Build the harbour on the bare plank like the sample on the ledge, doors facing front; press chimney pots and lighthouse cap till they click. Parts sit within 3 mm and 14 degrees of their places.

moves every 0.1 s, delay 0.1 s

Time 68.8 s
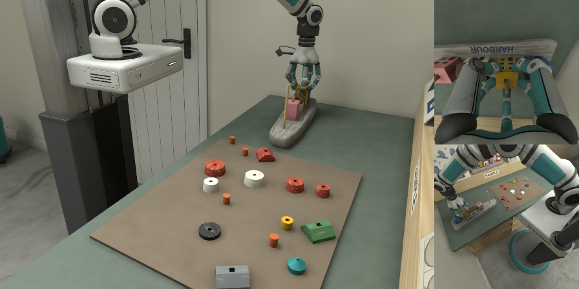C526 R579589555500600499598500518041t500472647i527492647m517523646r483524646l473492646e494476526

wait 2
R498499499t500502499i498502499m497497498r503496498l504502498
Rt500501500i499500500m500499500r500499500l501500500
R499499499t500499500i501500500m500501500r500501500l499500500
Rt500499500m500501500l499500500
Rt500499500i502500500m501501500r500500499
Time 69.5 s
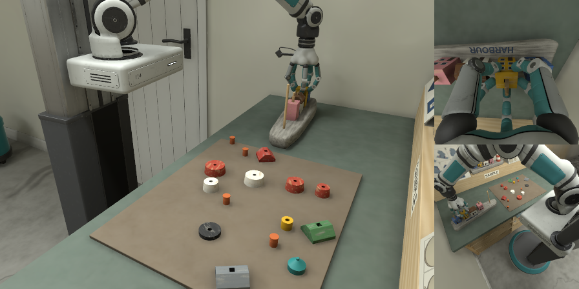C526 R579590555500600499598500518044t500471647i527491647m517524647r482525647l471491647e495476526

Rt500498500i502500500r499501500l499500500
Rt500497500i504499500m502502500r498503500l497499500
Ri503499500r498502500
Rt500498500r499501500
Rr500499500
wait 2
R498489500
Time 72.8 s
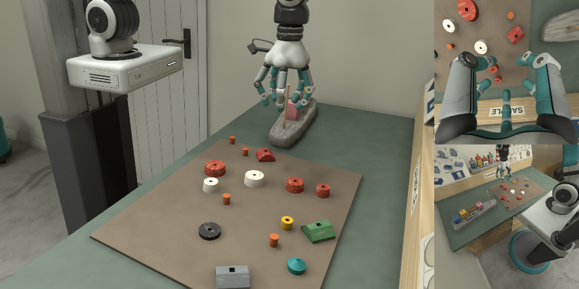C526 R539567445500600500600500497068t500458647i540487647m525534647r475534647l460487647e463447482

R480509446499504500500
R480509446499504500500
R479510447500503500500
R479510447499503500500
R480511447499504500500
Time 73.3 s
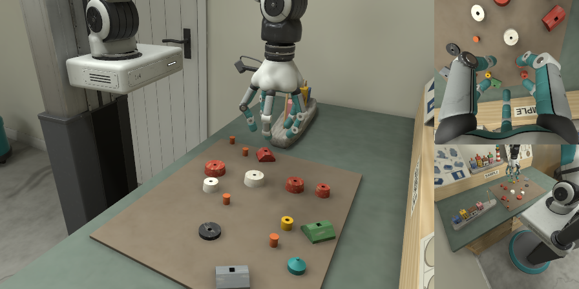C526 R528573416500600501600500490068t500458647i540487647m525534647r475534647l460487647e463452469

R480512447499504500500
R480513447500504500500
R480513448500504500500
R480514448499503500500
R480514448499503500500
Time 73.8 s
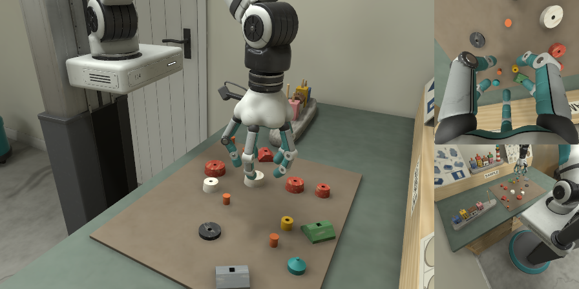C526 R518579388500600501599500483068t500458647i540487647m525534647r475534647l460487647e463461453

R480516449499504500500
R481517450499504500500
R483517455499503500500
R485516461499503500500
R489515471
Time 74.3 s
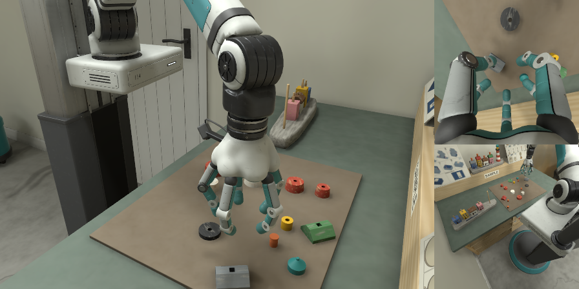C526 R508588361500600501597500477068t500458647i540487647m525534647r475534647l460487647e462477437

R492513480499502500500
R495508490
R497504496
R499500499
hold
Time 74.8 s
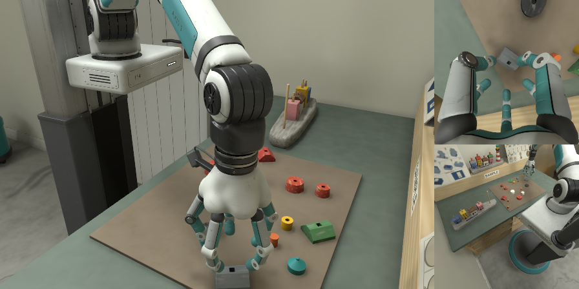C526 R504595350500600500597500474068t500458647i540487647m525534647r475534647l460487647e461486431

hold
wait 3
R500499503
R501499503
hold
hold
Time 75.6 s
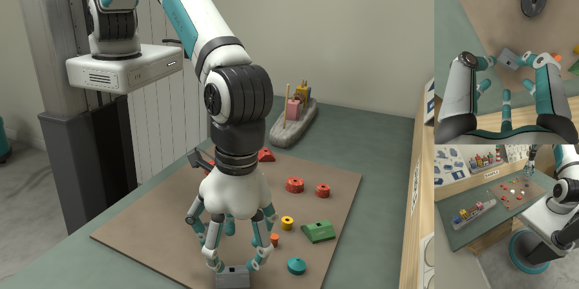C526 R505595351500600500597500474068t500458647i540487647m525534647r475534647l460487647e462486431

hold
R499504502
R499511502501500499500
R499518502501499499500
R499521501
R499522502
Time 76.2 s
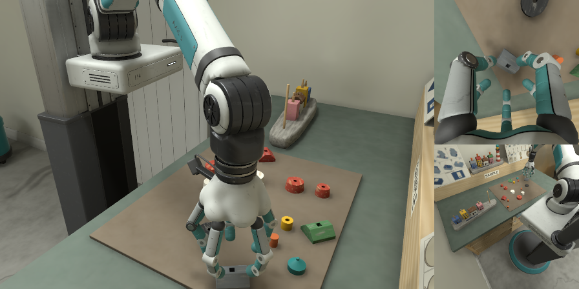C526 R505599351501600501597500475068t500458647i540487647m525534647r475534647l460487647e462488430

R499521502t500503500i498501500m499498500r501498500l502500500
R500515501t500506500i494502500m497496500r503496500l505501500
R500510501t500506500m497496500r503496500
Rt500505500i495502500m497496500r503496500l505502500
Rt500503499i496502499m498497499r502497499l503501499
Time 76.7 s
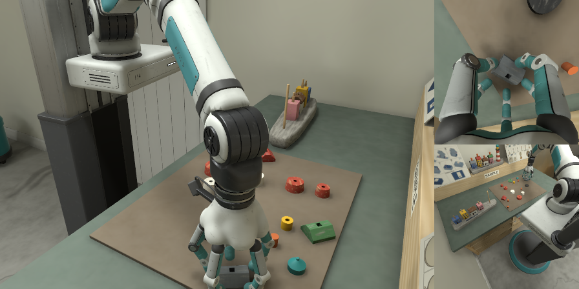C526 R505609351501600501597500475060t500463647i535488647m523531647r477531647l464488647e463494428

Rt500506498i493503497m495493497r504494498l507502498
Ri493502497r504495498
Rt500507498i494502498m495492497r504495498l506502498
Rm496492498
R499497501
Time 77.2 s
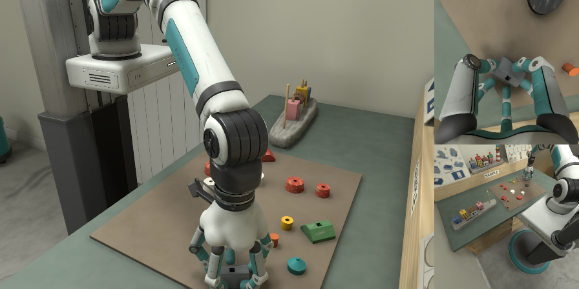C526 R505610351501600501597500475052t500465647i527491644m520530646r482524645l472491645e463494428

R500487502
R501475504
R504464513t500505498i501500500m497492497r500501500l499500500
R508458524i502499501m498493498r499501501l499500501
R513458535500499500500t500504499l498500501
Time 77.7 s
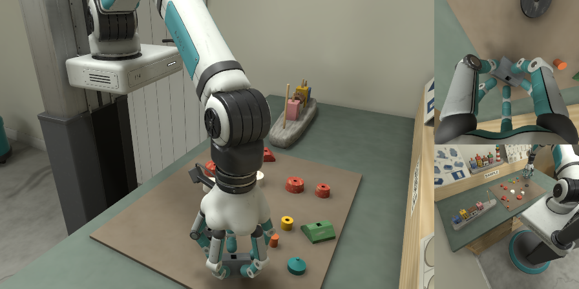C526 R505601353501600501597500475050t500465647i525492644m520530647r484523644l473491644e462487431

R516462544500498500500t500505498i500500501m498492497l500500501
R518467549501497500500t500506498i499500499m497491497r501499499l501500499
R518470551501495500500i499500499m497492497l501500499
R519474553501493500500m497493498
R520476554500492500500
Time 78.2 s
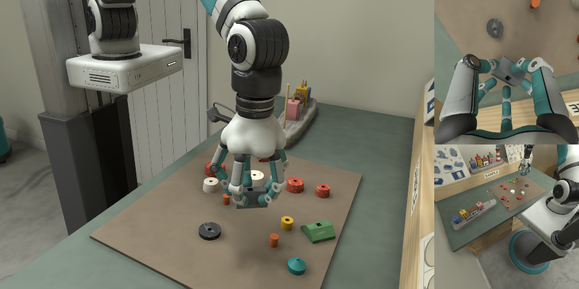C526 R514582376501600500598499480051t500465647i526491644m521529646r483523644l473491644e463466447

R520478555500492500500
R520480555500492500500m497492497
R520482555501492500500
R520483555501492500500
R520485555501491500500m497492498
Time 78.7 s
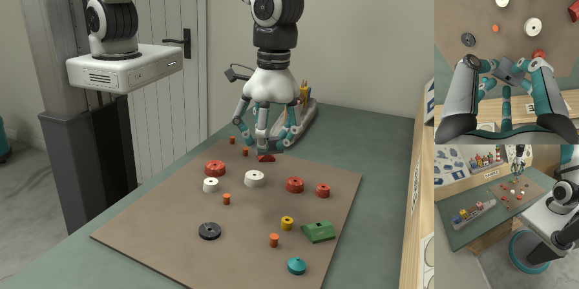C526 R525571405501600500600499494050t500465647i526491644m521529646r484523644l473491644e463453464

R520486556500491500500
R520486556500492500500
R521487556501492500500
R520488556501492500500
R520490556501492499500
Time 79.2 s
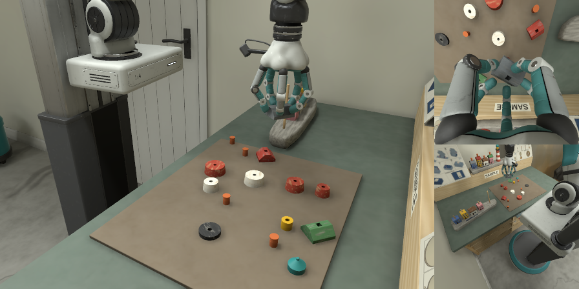C526 R536564435500600500599500510050t500465647i526491644m521529647r484523644l473491644e462447479

R520490556500491499500
R520491556500491500500
R521491556501492500500
R521493555501492500500
R520494556501492500500
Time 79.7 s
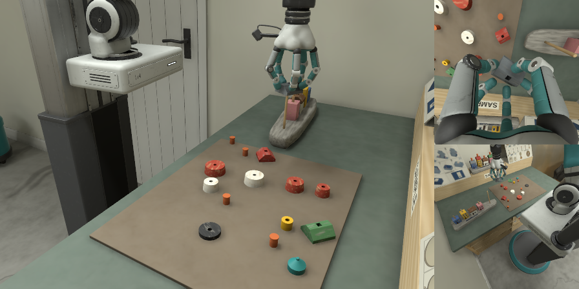C526 R548559465501600499597500525050t500465647i526491644m521529647r484523644l473491644e463445490

R520494556500491499500
R520495556500491499500
R520496556501492500500
R520498556501492500500
R521499556500491500500
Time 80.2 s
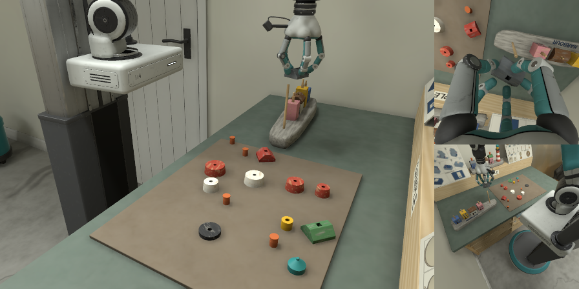C526 R559557495500600499592500540050t500465647i526491644m521529647r484523644l473491644e469447500

R520500556500491500500
R520501556501492499500
R520502556501492499500
R520504556500492500500
R520506556500492500500
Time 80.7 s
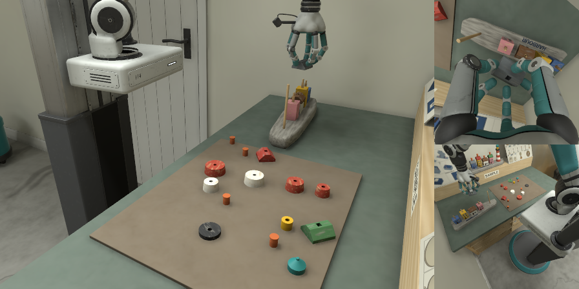C526 R571558526501600499584500554050t500465647i526491644m521529647r484523644l473491644e478454511

R520509555501491499500
R520512554501491499500
R519516553500492499500
R517520548500492500500
R515523542501493500500
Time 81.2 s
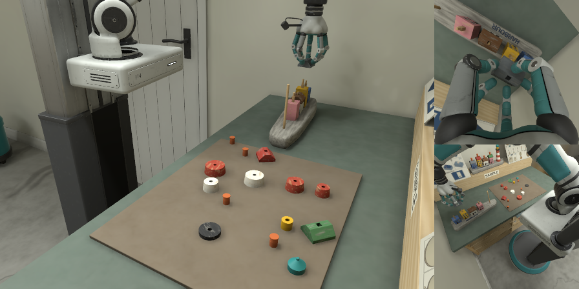C526 R583564555501600499575500566050t500465647i526491644m521529647r484523644l473491644e490469524

R511524530501494499500
R506522520500495499500
R503514510
R501508505501499499500
R500504502501499499500
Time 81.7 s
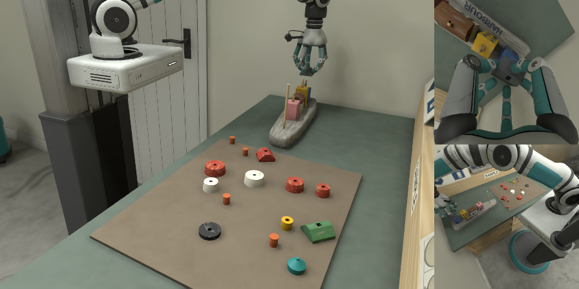C526 R588576570500600498568501573050t500465647i526491644m521529647r484523644l473491644e497485533

R498503501
R498502500
R499500499
hold
Rm497491497
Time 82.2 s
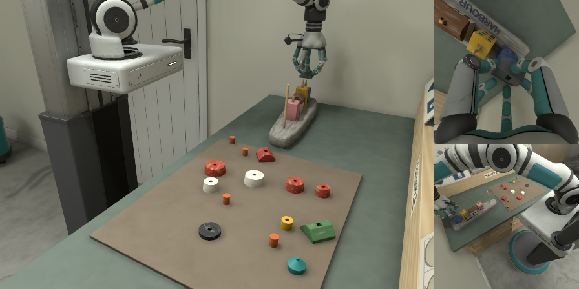C526 R588578571501600499567500574050t500465647i526491644m521529647r484523644l473491644e497486533

hold
hold
R498498499
R497498497
hold
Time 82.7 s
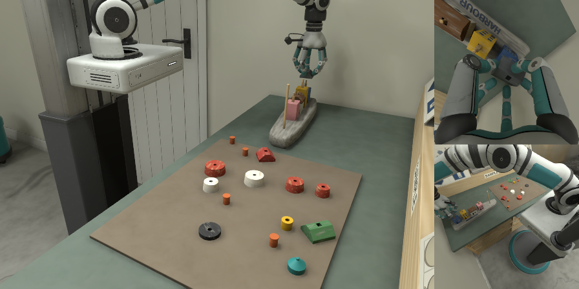C526 R589578571501600499567500574050t500465647i526491644m522529647r484523644l473491644e497486533

hold
hold
R498499500
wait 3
R499501498
R498505498501501500500
R498508498
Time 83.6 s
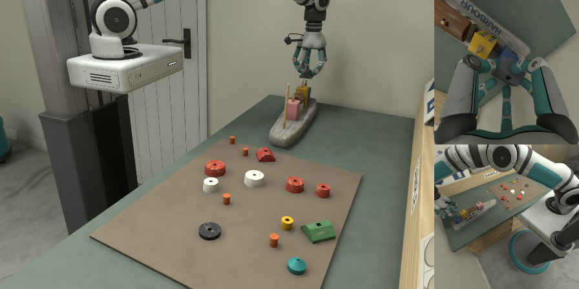C526 R588578571501600499567500574050t500465647i526491644m522529647r484523644l473491644e497485533

R498510499
R498513500
R498515500
R499514500
R499511499
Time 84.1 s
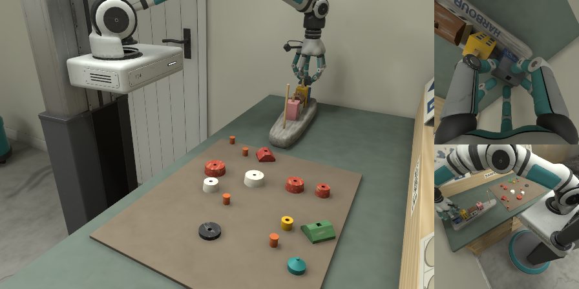C526 R588584570501600500568500573050t500465647i526491644m522529647r484523644l473491644e498488533

R498507499
R498503499
hold
hold
R499499500
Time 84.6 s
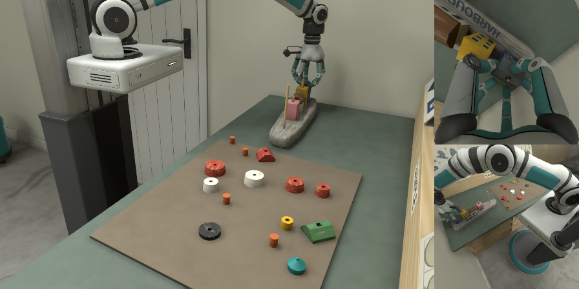C526 R588589570501600500568499573050t500465647i526491644m522529646r484523644l473491644e499489533

hold
hold
R498499499t500505499m497494498
Rt500502499m499498499
Rt500499500m501500500
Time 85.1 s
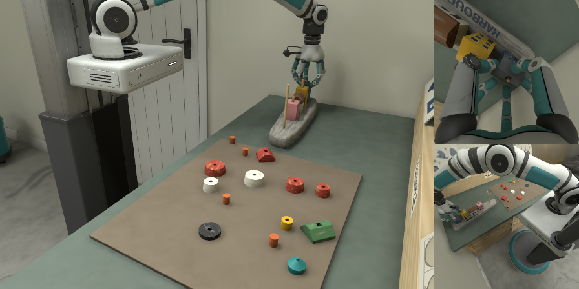C526 R588589570501600500568499573051t500465647i526491644m522529647r484523644l473491644e499490533

Ri501500500m501500500r499501500l499500500
Rt500499500i502499500m501500500l498499500
Rt500499500m501501500r499502500
Rt500497500i504499500m502502500r498503500l496499500
Rt500497500m502503500r498503500
Ri506498501m501502500r497505501l495498501
Ri507498502m499500500r496505502l494498502
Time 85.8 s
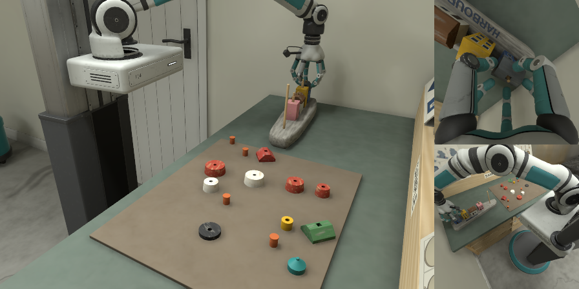C526 R588589570501600500568499573059t500460647i530490644m524533647r481526644l469490644e499489533

Ri506498502r496505502
Ri505499502l496499502
R499497499
R499488499r499501501
R498476498
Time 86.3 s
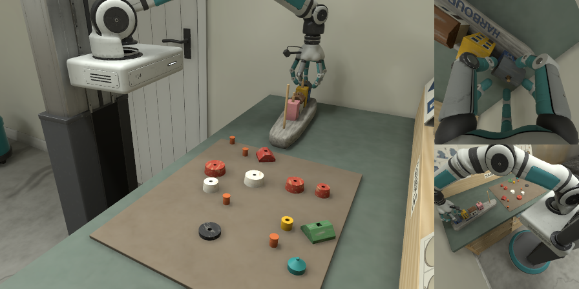C526 R588589570501600500568500573063t500460647i537488647m523532647r477532646l463488647e499489533

R497463493
R495457485
R493457472
R491461461500501500500
R490468452500503501500
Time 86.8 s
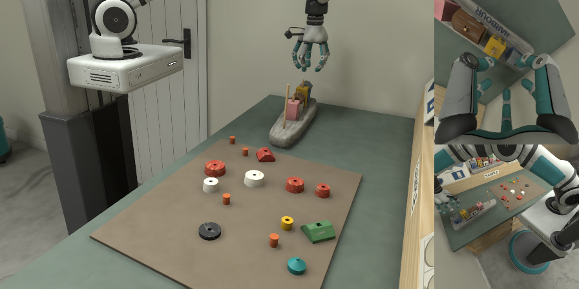C526 R586569562501600500568499573064t500460647i538488647m523532647r477532647l463488647e495478529

R489476448500504501500
R488484446500505500500
R487488445500506500500
R487492444499507500500
R488495443499508501500
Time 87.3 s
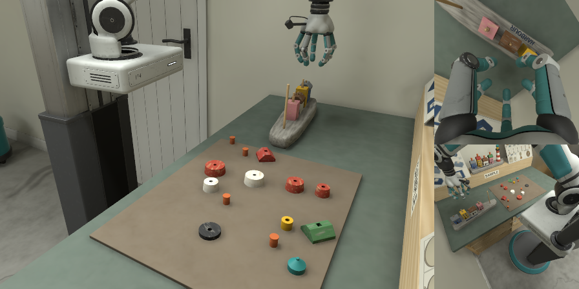C526 R581560534501600501574499567064t500460647i538488647m523532647r477532647l463488647e487463515

R488498443500508501500
R488499443500508500500
R487501443500507500500
R487502444499507500500
R487504444499508500500
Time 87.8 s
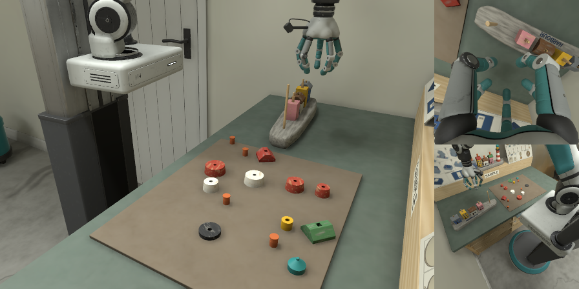C526 R575560504501600501583499556064t500460647i538488647m523532647r477532647l463488647e481456503

R488505444499508500500
R488507443500508500500
R488507444500508500500
R487508444500507500500
R487509444499507500500
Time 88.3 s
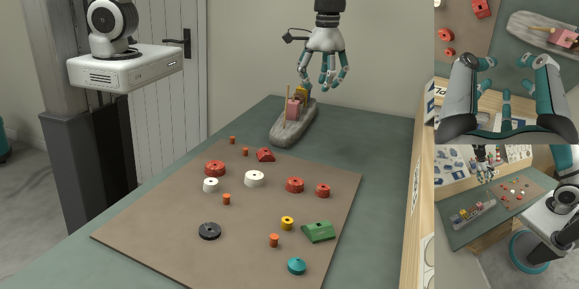C526 R569563474501600501590499543064t500460647i538488647m523532647r477532647l463488647e479455492

R488511444499508500500
R488511445500508500500
R488511445500508500500
R488512445499507500500
R488513445499507500500
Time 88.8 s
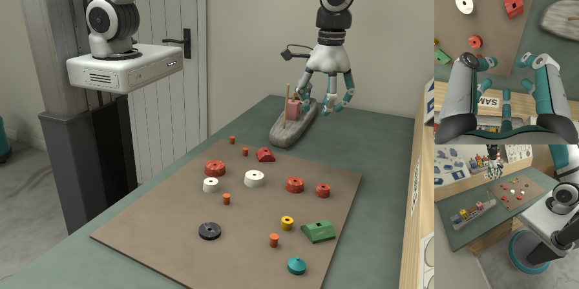C526 R563570444500600501595500530064t500460647i538488647m523532647r477532647l463488647e479458480

R488514445500508500500
R488515445500508500500
R488515446499508500500
R488516447499507500500
R488517447499507500500
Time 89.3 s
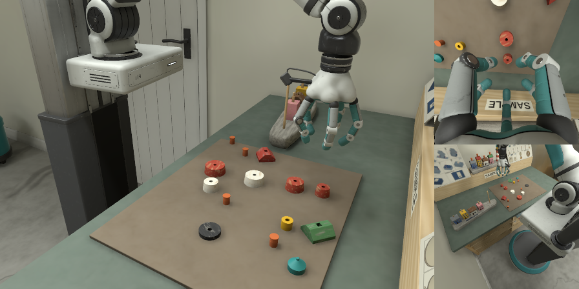C526 R557578415500600500599500516064t500460647i538488647m523532647r477532647l463488647e481467465

R488519447499508500500
R489520449500508499500
R490520454500507499500
R491519460499506500500
R493517470499505500500
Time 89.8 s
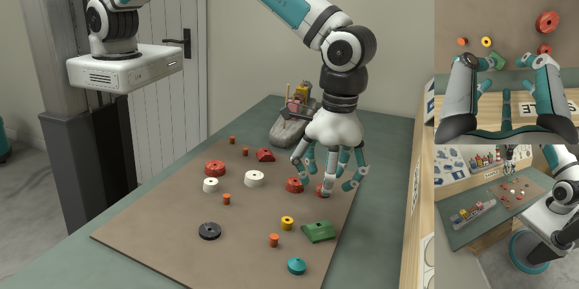C526 R552589388500600501600500503064t500460647i538488647m523532647r477532647l463488647e482481451

R495514479499503500500
R497509489499502500500
R498505495
hold
hold
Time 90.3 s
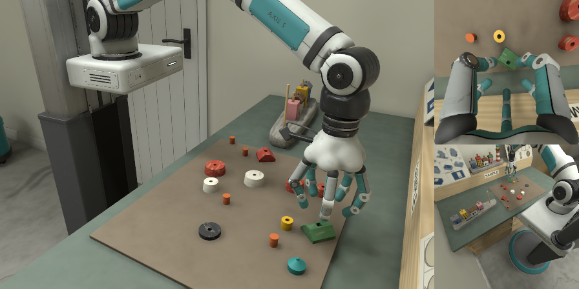C526 R550595380500600500600500498064t500460647i538488647m523532647r477532647l463488647e483490445

hold
hold
hold
R500500502
hold
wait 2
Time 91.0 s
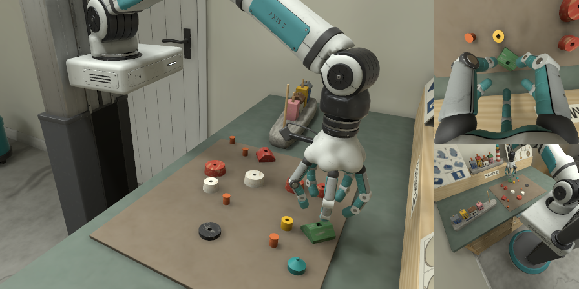C526 R551595380500600500600500498064t500460647i538488647m523532647r477532647l463488647e483490445

R499504501
R499511501
R499518501501500499500
R499522501
R499522501
R499521501t500502500i498500500m499498500r501498500l502501500
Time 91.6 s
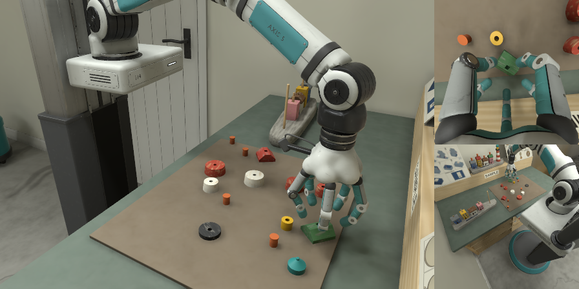C526 R551602381500600501600500498064t500460647i538488647m523532647r477532647l463488647e484494444

R499515500t500506500i495501500m497496500r503496500l505502500
R499510500m497496500r503496500l505502500
R499504500t500505500i495502500m497496500r503496500l505501500
R499501501t500503499i496501499m498497499r502497499l504501499
Rt500506498i493503497m495493497r505494497l508502497
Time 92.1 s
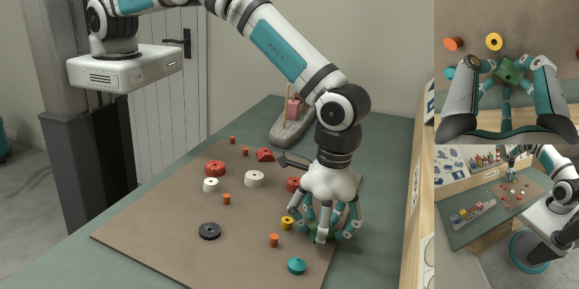C526 R551610381501600501600499498054t500466647i533489647m520529647r479528647l468490647e485499443

Ri494502497
Rt500506498i495502498m496492497r504495498l506502498
hold
R499497501
R499488501
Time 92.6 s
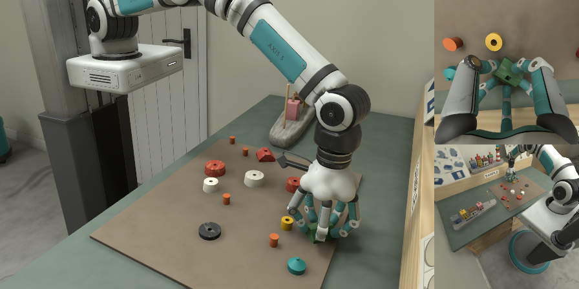C526 R551610381501600501600499498046t500467647i525492644m519528646r485521644l476492644e485499443

R499476503
R500465512
R502459522500499500500
R503458532500498500500
R503460540500496500500
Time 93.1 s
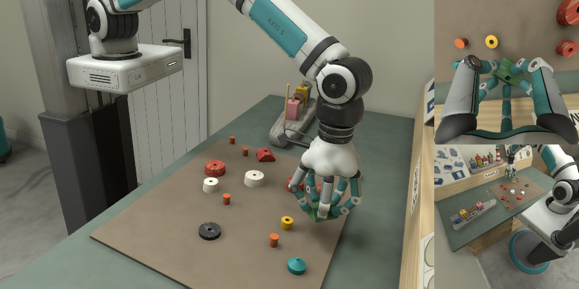C526 R551597385501600500600499499046t500467647i525492644m519528646r485521644l477492644e483488447

R504464545500494501500
R504467548501492501500
R505471550501491500500
R505473550501491500500
R504475551500490500500m498492498
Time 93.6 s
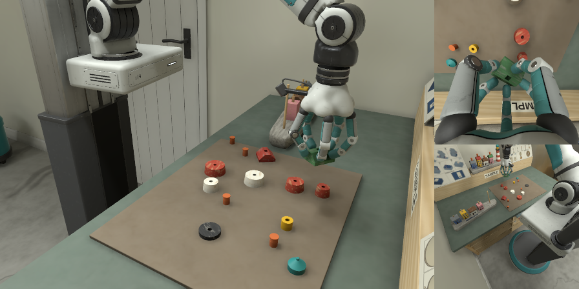C526 R554579409501600500599499511046t500467647i525492644m519528646r485521644l477492644e480468461

R504476552500490500500
R505478553501491500500
R505480553501491501500
R505482554501490501500
R504483554501490500500
